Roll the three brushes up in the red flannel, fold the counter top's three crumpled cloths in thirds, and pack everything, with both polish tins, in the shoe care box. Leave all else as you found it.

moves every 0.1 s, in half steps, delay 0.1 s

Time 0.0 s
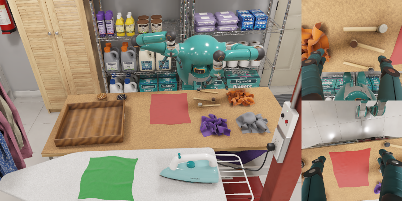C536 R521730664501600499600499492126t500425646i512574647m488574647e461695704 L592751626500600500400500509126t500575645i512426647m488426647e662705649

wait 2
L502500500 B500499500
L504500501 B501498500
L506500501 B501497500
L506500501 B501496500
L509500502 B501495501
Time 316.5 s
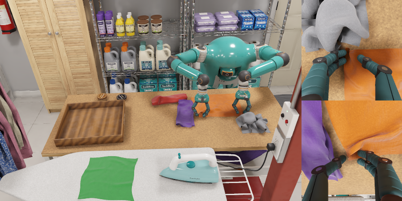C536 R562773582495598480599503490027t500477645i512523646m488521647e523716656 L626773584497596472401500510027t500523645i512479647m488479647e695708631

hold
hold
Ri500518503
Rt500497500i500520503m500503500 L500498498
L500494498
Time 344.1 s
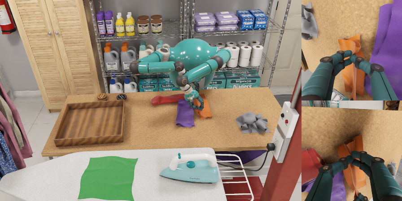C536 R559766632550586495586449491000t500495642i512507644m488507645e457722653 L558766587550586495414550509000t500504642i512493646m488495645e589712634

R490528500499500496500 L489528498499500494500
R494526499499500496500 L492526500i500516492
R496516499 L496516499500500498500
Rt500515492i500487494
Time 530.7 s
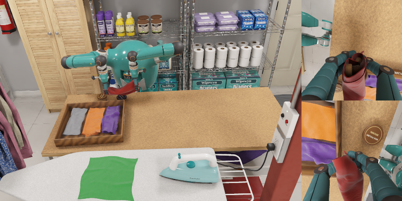C536 R406751630500600500483500599002t500484644i512498646m488507645e339709662 L454751641500600500517500401006t500525645i512503645m488502646e528689652

B500491500
B500492500
B500493500
B500495500
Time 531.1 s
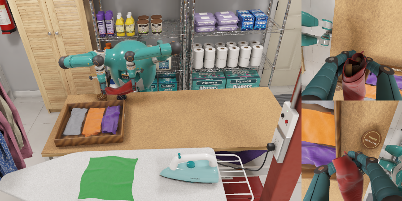C536 R402751630500600500483500599002t500484644i512498646m488507645e335709662 L450751642500600500517500401006t500525645i512503645m488502646e524689653

B499496500
B499497500
hold
hold
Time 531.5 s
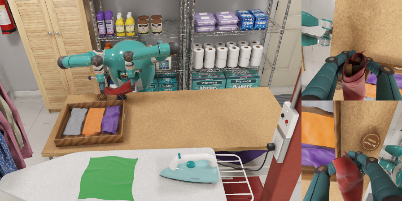C536 R400751631500600500483500599002t500484644i512498646m488507645e334709663 L449751642500600500517500401006t500525645i512503645m488502646e523689653

B501498500
B501496500
B500495499
B499494499
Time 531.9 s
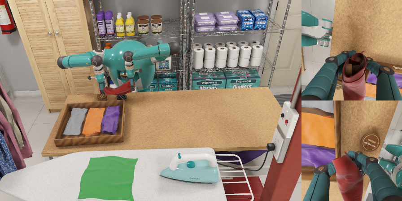C536 R399751630500600500483500599002t500484644i512498646m488507645e332709663 L448751642500600500517500401006t500525645i512503645m488502646e522689653

B499493500
B500492500
B500491500
B500490500
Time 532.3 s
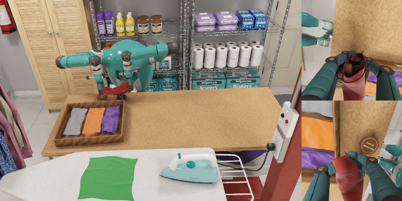C536 R396751631500600500483500599002t500484644i512498646m488507645e329709663 L444751642500600500517500401006t500525645i512503645m488502646e518689653

B500489500
B500490500
B500490500
B500490500
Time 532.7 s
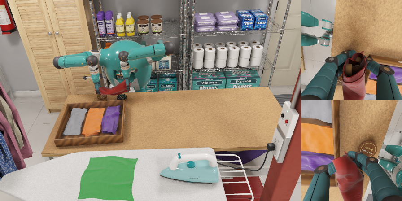C536 R391751631500600500483500599002t500484644i512498646m488507645e324709664 L439751643500600500517500401006t500525645i512503645m488502646e514689654

B500491500
B500492500
B500492499
B500493499
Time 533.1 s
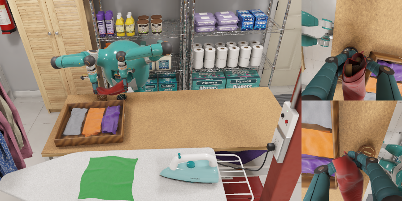C536 R387751632500600500483500599002t500484644i512498646m488507645e320709664 L436751643500600500517500401006t500525645i512503645m488502646e510689654

B500495500
B500497500
hold
B500499500
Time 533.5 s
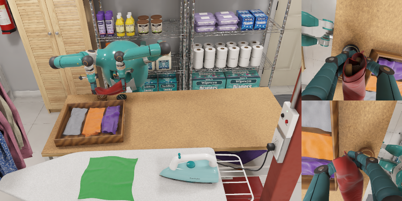C536 R385751632500600500483500599002t500484644i512498646m488507645e319709664 L434751643500600500517500401006t500525645i512503645m488502646e508689654

hold
B500497500
B499496500
B499494500
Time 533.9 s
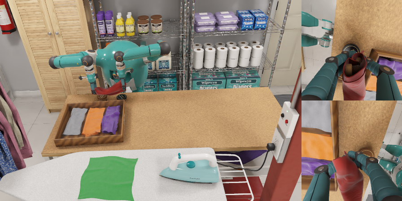C536 R384751632500600500483500599002t500484644i512498646m488507645e318709664 L433751643500600500517500401006t500525645i512503645m488502646e507689654

B500493500
B500492500
B500491500
B500491500
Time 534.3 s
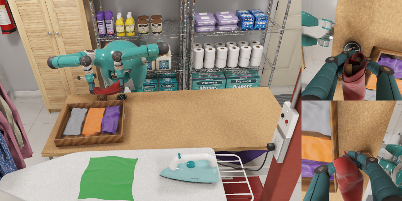C536 R381751632500600500483500599002t500484644i512498646m488507645e314709665 L429751644500600500517500401006t500525645i512503645m488502646e504689655

B500490500
B500490500
B500490500
B500490499
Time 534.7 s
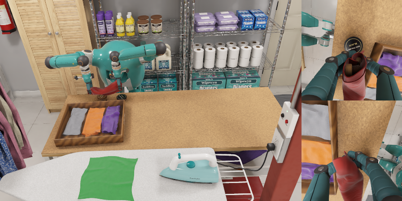C536 R377751633500600500483500599002t500484644i512498646m488507645e310709665 L425751644500600500517500401006t500525645i512503645m488502646e499689655

B500490499
B500491500
B500492500
B500494500
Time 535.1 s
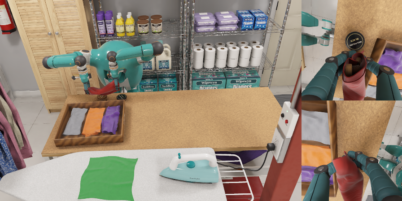C536 R372751633500600500484500599002t500484644i512498646m488507645e306709666 L421751644500600500516500401006t500525645i512503645m488502646e495689655

B499495500
B499496500
hold
B500499500
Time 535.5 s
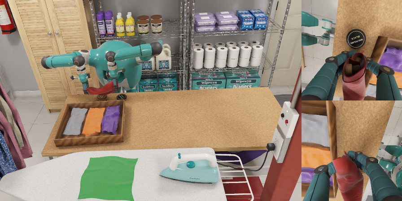C536 R371751634500600500484500599002t500484644i512498646m488507645e304709666 L419751645500600500516500401006t500525645i512503645m488502646e493689656

B501498500
B500496500
hold
hold
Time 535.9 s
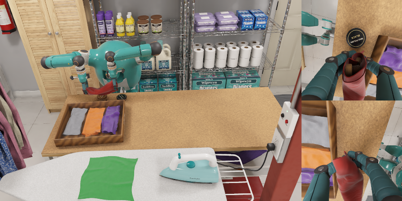C536 R369751634500600500484500599002t500484644i512498646m488507645e303709666 L418751645500600500516500401006t500525645i512503645m488502646e492689656

hold
hold
hold
hold
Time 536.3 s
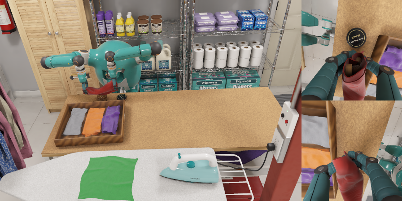C536 R370751634500600500484500599002t500484644i512498646m488507645e303709666 L418751645500600500516500401006t500525645i512503645m488502646e492689656

hold
hold
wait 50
R493498485500504500500 L493498475500504500500
R483496469500506500500 L487496450500506500500
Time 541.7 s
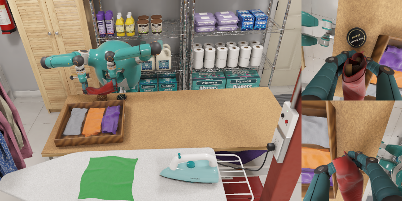C536 R369751633500600500485500599002t500484644i512498646m488507645e303709666 L418751643500600500515500401006t500525645i512503645m488502646e492689655

R480498461500508500500 L484498442500508500500
R482498463500508500500 L484498444500508500500
R482498465500508500500 L485496446500508500500
R482498465500508500500 L487498446498508500500
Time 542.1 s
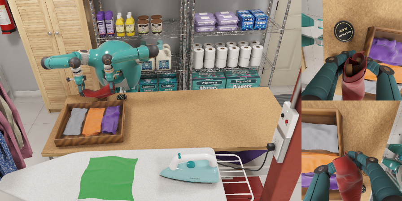C536 R364751623500600500491500600002t500484644i512498646m488507645e304710665 L414750629500600501509501400006t500525645i512503645m488502646e486692651

R482498463500508500500 L485498446498508500500
R484498462498508500500 L485500448500508500500
R484500462498508500500 L486500452500508498500
R484500464500508500500e511496494 L486498452498508500500
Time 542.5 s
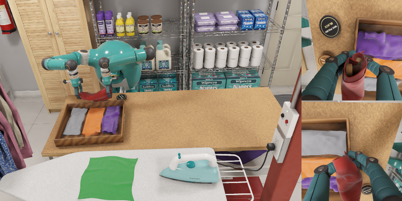C536 R361750616500600500497500600001t500484644i512498646m488507645e306711664 L411750619500600501503501400006t500525645i512503645m488502646e480695648

R484500464500508500500 L486498454498508500500
R484498464500508500500 L486500454500508500500
R484500462500508500500 L486500454500508500500e464506493
R486502462500508500500 L487500456498508500500
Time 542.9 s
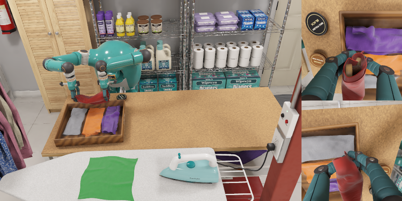C536 R358750608500600500503500600001t500484644i512498646m488507645e308711662 L408750609500600501497501400006t500525645i512503645m488502646e472697646

R486502462 L487500456
R486504460 L487504456
R485508456 L484510454
R484512454 L484512454
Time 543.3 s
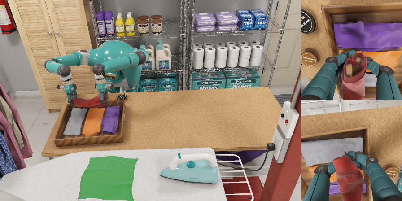C536 R354752598500600500505500600001t500484644i512498646m488507645e313712659 L404752598500600501495501400006t500525645i512503645m488502646e464700644

R485514456 L485514458
R488516462 L488516464
R490518469 L490518471
R491518477 L492518479
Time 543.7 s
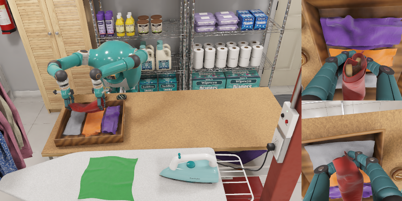C536 R352755591500600500505500600001t500484644i512498646m488507645e319714656 L402755591500600501495501400006t500525645i512503645m488502646e454705643

R495520487e505502497 L493518487
R497522495 L496520493
R497522496 L497524496
R498524498 L498526498
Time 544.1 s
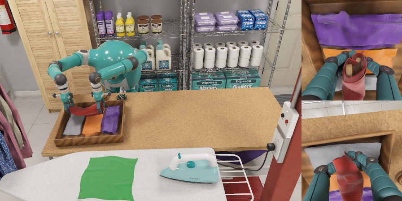C536 R351760588500600500505500600001t500484644i512498646m488507645e319715655 L401760589500600500495500400006t500525645i512503645m488502646e452708643

R500516498 L500516498
hold
hold
hold
hold
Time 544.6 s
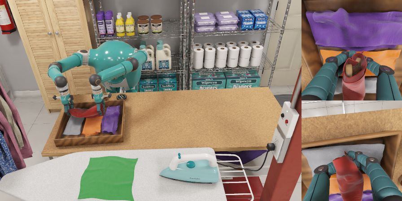C536 R351762588500600500505500600001t500484644i512498646m488507645e319716655 L401761589500600500495500400006t500525645i512503645m488502646e453709642

R500506500 L500508500
R500514500 L500514500
R500518500 L500518500
R500516500 L500516500
R500516500 L500516500
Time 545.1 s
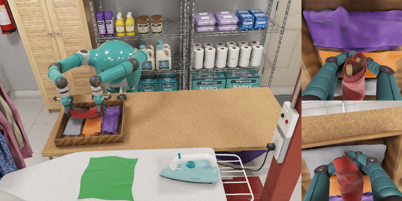C536 R351765588500600500505500600001t500484644i512498646m488507645e318718655 L401765589500600500495500400006t500525645i512503645m488502646e453710642

R500516500 L500516500
R500516500 L500516500
R500516500 L500516500
R500510500t500504499i500500499m500501500 L500510500t500497500i500496500m500497500
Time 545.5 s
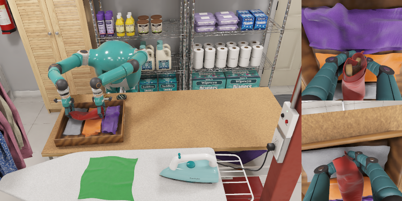C536 R351768588500600500505500600001t500484644i512498646m488507645e317720655 L401768589500600500495500400006t500525645i512503645m488502646e454712641

Rt500501500i500510500m500505501 Lt500494500i500488501m500489501
Rt500499501i500516501m500508502 Lt500492501i500483501m500484501
Ri500516501m500507502 Lt500493501i500485502m500484501
Lt500494501i500490501
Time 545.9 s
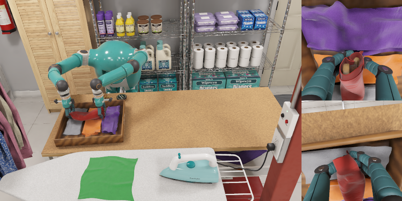C536 R351769588500600500505500600011t500484645i512511646m488513646e317720655 L401769589500600500495500400013t500519645i512489646m488489646e454712641

Rt500497500i500508500m500505500 Lt500499500i500493500m500493500
Rt500497500i500504500 Lt500502500
Li500497500
L500500498
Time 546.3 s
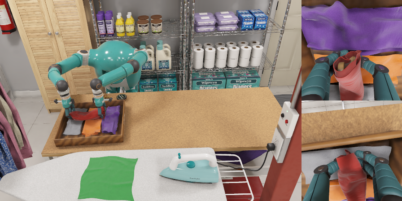C536 R351769588500600500505500600019t500481645i512518647m488518646e317720655 L401769589500600500495500400019t500519646i512483646m488482647e454712641

Rt500497500i500503500m500503500 Lt500503500i500497500m500497500
R500500498
Lm500498500
hold
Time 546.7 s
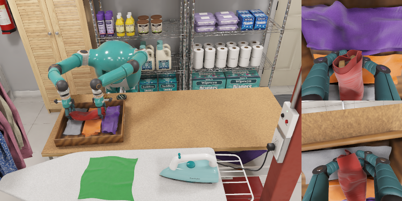C536 R351769588500600500505500600024t500479645i512520647m488520646e317720655 L401769588500600500495500400024t500521646i512480646m488479647e454712641

Rt500497500i500503500m500503500 Lt500503500i500497500m500497500
hold
Lm500498500
hold
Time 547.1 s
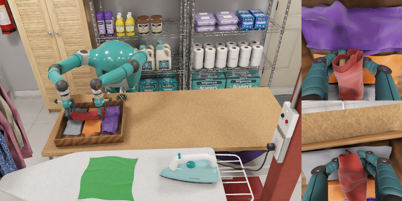C536 R351769588500600500505500600029t500476645i512522647m488522646e317720655 L401769588500600500495500400029t500524646i512478646m488477647e454712641

Rt500497500i500503500m500503500 L500500498t500503500i500497500m500497500
R500500498 Li500497500
hold
Lm500499500
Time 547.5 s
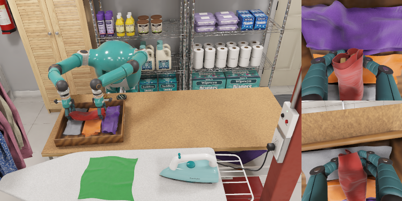C536 R351769588500600500505500600035t500474645i512525647m488525646e318720655 L400769588500600500495500400035t500527646i512475646m488474647e453712641

Rt500497500i500503500m500503500 Lt500503500i500497500m500497500
hold
Lm500498500
hold
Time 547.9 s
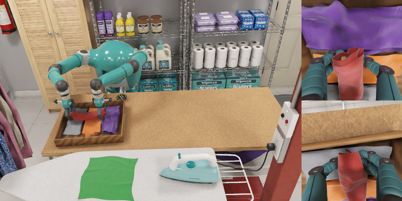C536 R351769588500600500505500600039t500471645i512527647m488527646e318720655 L400769588500600500495500400039t500529646i512473647m488472647e453712641

Rt500497500i500503500m500503500 Lt500502500i500497500m500497500
R500500498 L500500498
hold
hold
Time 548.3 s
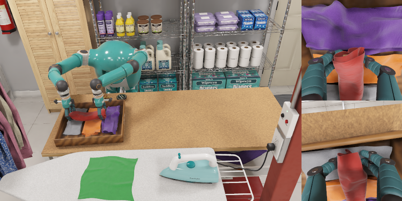C536 R351769587500600500505500600044t500469645i512530647m488530647e318720655 L400769588499600500495500400044t500531646i512470647m488470647e453713641

Rt500497500i500503500m500503500 Lt500503500i500497500m500497500
hold
hold
hold
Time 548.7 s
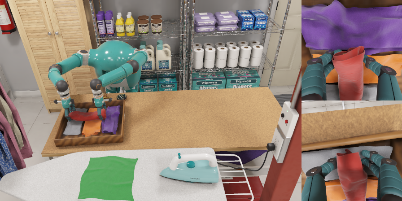C536 R351769587500600500505500600049t500466645i512532647m488532646e318720655 L400769588500600500495500400048t500533646i512468647m488467647e453713641

Rt500497500i500503500m500503500 Lt500503500i500497500m500497500
R500500498 L502500498i500497500
hold
hold
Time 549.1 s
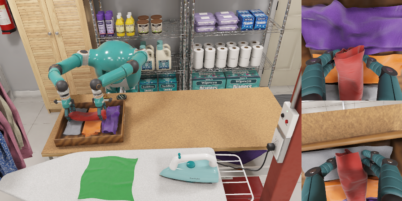C536 R351769587500600500505500600054t500464645i512535647m488535646e318720654 L401769588500600500495500400053t500536646i512465647m488465647e453713641

Rt500497500i500504500m500504500 Lt500504500i500497500m500497500
Li500497500
Ri500503500m500503500
hold
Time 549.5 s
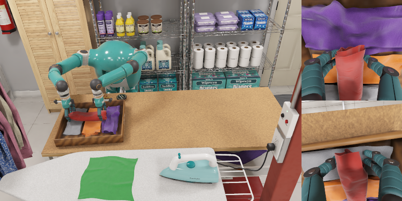C536 R351769587500600500505500600060t500461645i512538647m488538646e318720654 L401769588500600500495500400060t500539646i512462646m488462647e453713641

Rt500497500i500503500m500503500 Lt500503500i500497500m500497500
R500500498 L500500498i500497500m500497500
hold
hold
Rt500497500i500503500m500503500 Lt500503500i500497500m500497500
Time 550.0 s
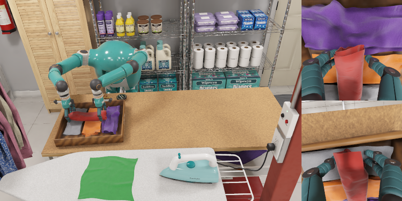C536 R351769587500600500505500600065t500459645i512540647m488540646e318720654 L401769587500600500495500400065t500542646i512460646m488460647e453713641

R502500500 Li500497500m500497500
hold
hold
Rt500497500i500503500m500503500 Lt500503500i500497500m500497500
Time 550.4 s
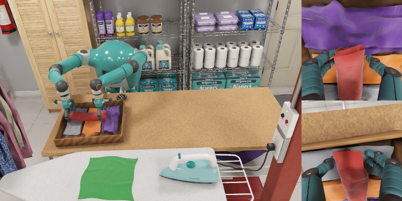C536 R351769587500600500505500600070t500456645i512543647m488543646e319720654 L401769587500600500495500400070t500544646i512457646m488457647e453713641

Ri500503500 L500498498i500497500m500497500
R500500498
hold
Rt500496500i500503500m500503500 Lt500503500i500497500m500497500
